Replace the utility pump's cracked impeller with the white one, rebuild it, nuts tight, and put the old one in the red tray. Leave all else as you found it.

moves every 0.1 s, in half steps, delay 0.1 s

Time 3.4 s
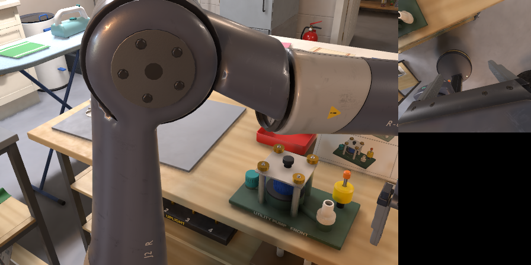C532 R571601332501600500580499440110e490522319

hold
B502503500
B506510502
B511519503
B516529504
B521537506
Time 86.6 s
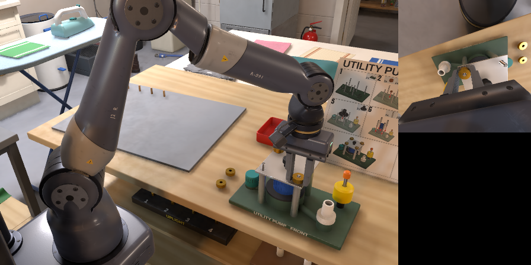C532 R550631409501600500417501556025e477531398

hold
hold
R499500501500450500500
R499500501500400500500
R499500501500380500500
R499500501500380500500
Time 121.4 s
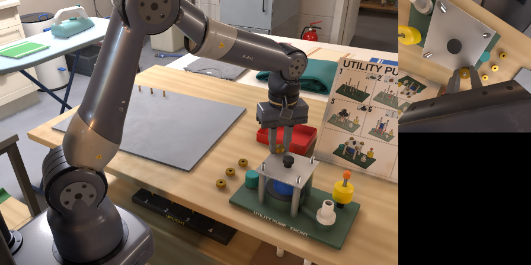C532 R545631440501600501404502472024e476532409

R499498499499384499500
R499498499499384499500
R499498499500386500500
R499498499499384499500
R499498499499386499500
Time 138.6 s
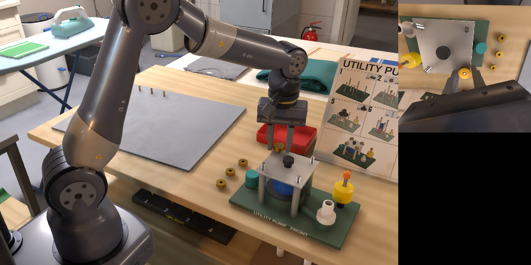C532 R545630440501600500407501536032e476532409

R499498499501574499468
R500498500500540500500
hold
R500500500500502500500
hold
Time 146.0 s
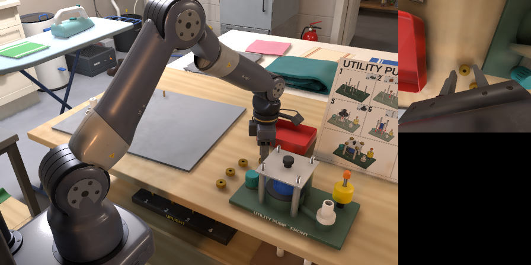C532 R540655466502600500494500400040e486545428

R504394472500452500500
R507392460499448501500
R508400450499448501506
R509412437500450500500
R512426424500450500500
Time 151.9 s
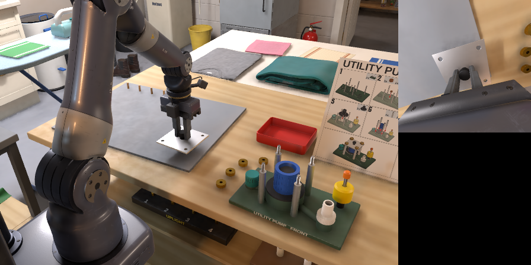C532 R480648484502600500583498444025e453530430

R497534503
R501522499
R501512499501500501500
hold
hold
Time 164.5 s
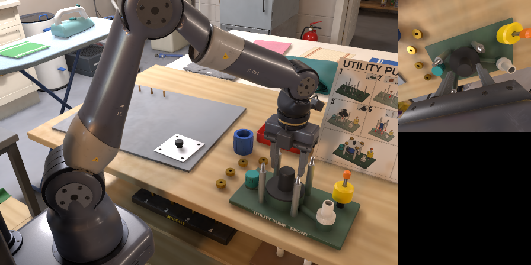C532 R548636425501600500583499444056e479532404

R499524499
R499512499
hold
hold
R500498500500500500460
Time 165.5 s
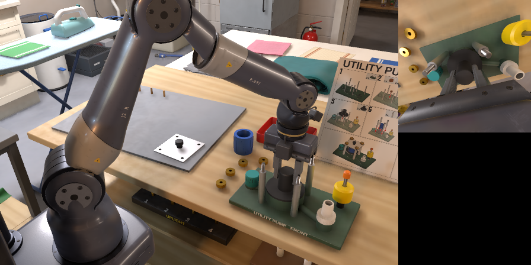C532 R548642425501600500583499444037e482534405

R499500499500500500490
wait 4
R499486501
R499470501
R500444500
R500422500
R500402500
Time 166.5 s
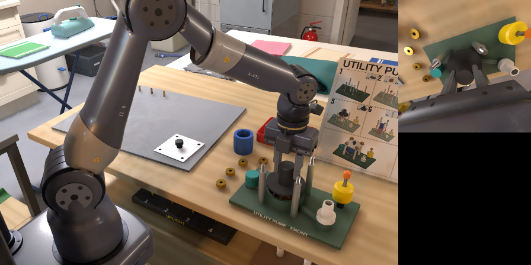C532 R547636425501600500583499444037e479532404

R500398497
R507416493500502500500
R518442487500504500500
R541470467500508500500
R564490448500512500500
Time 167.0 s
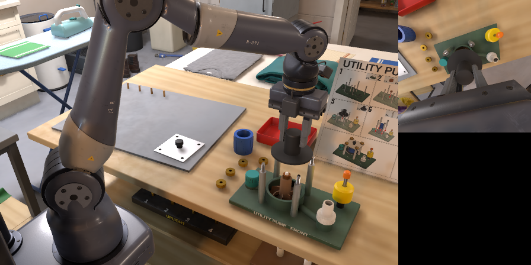C532 R549613423501600500582499443037e472528402

R584506436500516500500
R592514430500518500500
R592522427500516500500
R588528431499516499500
R578544439499516499500
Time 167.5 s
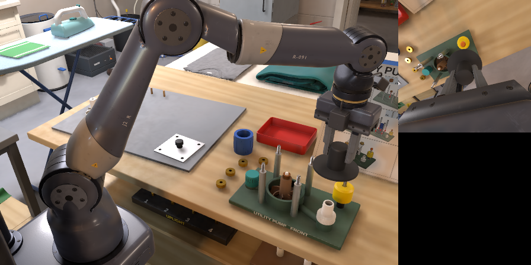C532 R571615407500600500573500432037e489538397

R564562448499516499500
R555582455500516497500
R551596460500516497500
R543596469499516499500
R530590476500514500500
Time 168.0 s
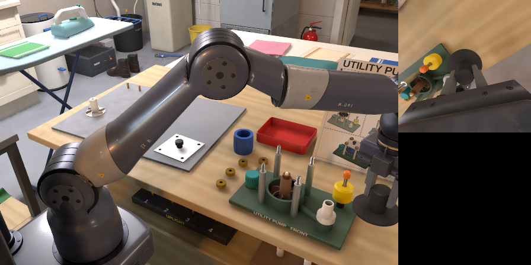C532 R590633393501600500562499421037e507556391

R516570488501508499500
R505546494500504497500
R499528499
R497520500500502500500
R497510500
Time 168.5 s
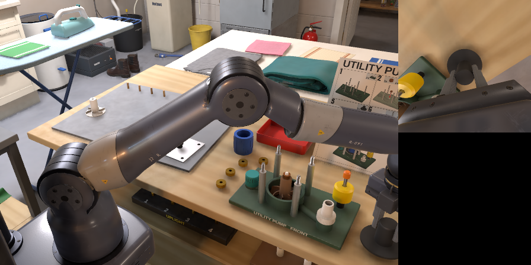C532 R594651389501600500556499417037e513566390

hold
hold
R497502500500500500519
hold
hold
R499500501
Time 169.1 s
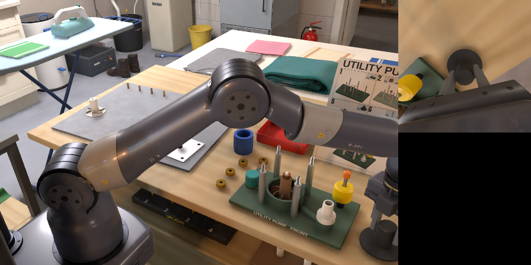C532 R594652389501600500555499417047e514567390

hold
hold
R497484500
R497458500
R494436503500498500500
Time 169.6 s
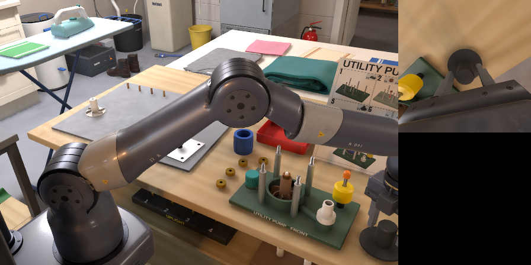C532 R594650389501600500555499417056e514566390

R489426506500494500500
R474424519500488500500
R451428539500484500500
R429436554500484500478
R419446561500482500500
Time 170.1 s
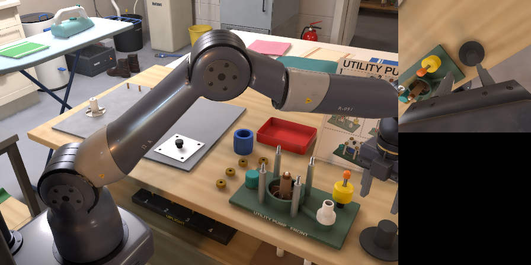C532 R587631395501600500563499422056e506555392

R414456564500482500500
R411468567500482500500
R408474570500480500500
R408480570500480503500
R412486566500482503500
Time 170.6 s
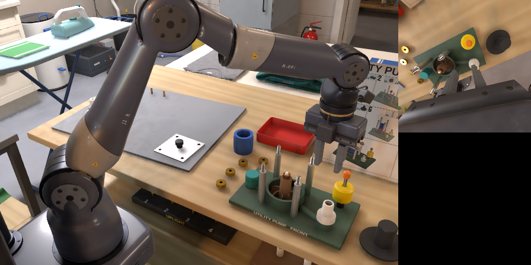C532 R563622413502600500576498435034e486536399

R423498557501486501500
R444514541500488500500
R467534524500492500500
R486544512501496501500
R494544503
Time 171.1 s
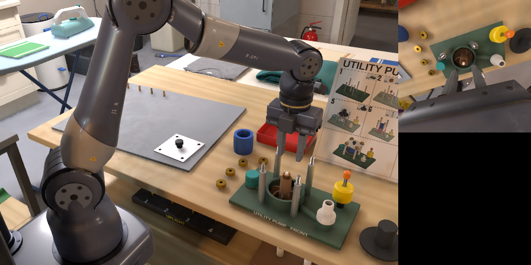C532 R548626425502600500582498443034e474530403

R499530499
R499512499
R500502500
hold
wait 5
R499520499
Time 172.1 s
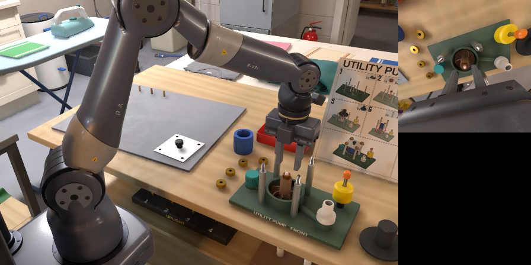C532 R548631425501600500583499444034e477531404

R499540499
R499544499
R500532500
R500516500
hold
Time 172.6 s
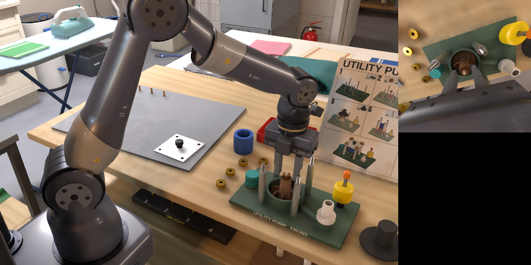C532 R548639425501600500583499444034e481533405

hold
R497498500500500500466
hold
hold
hold
hold
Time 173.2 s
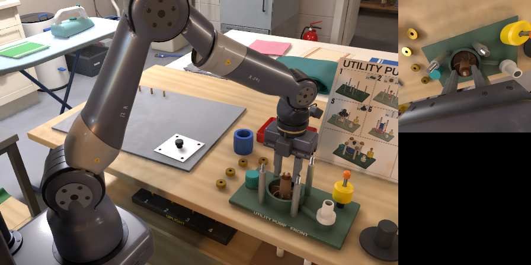C532 R547640425501600500583499444034e481534405

hold
hold
hold
hold
hold
R500488500
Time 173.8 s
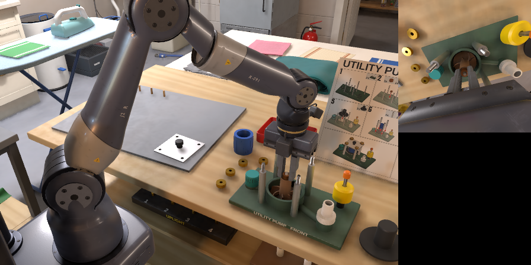C532 R547640425501600500583499444017e481534405

R500472500
R499450499
R499432499
R497428503
R493436507
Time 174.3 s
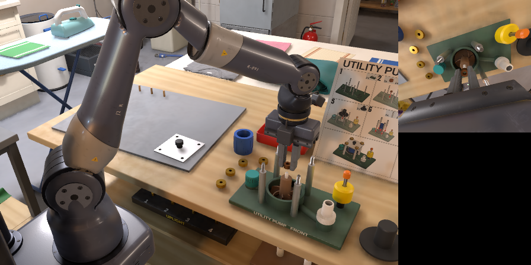C532 R547630425501600500583499444017e476531404

R478458524
R462478544
R445498566
R433516579
R430534585
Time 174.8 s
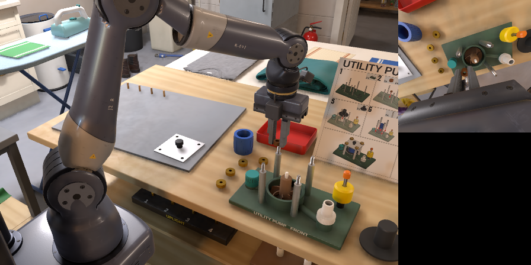C532 R540621434501600500583499444017e468527405

R434548581
R439564572
R441576568
R445578563
R449578562
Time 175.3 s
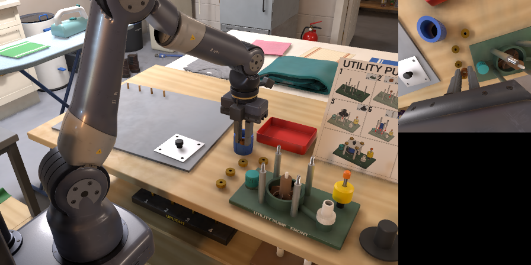C532 R522636455501600500583499444017e466529414

R455580551
R468574538
R480562522
R493542507
R499530499
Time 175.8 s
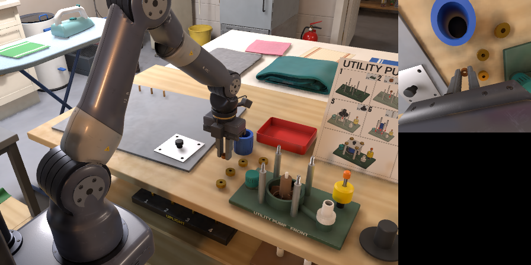C532 R512656468501600500583499444017e471535427

R499520499
R499510499
hold
hold
R500502497500500500517
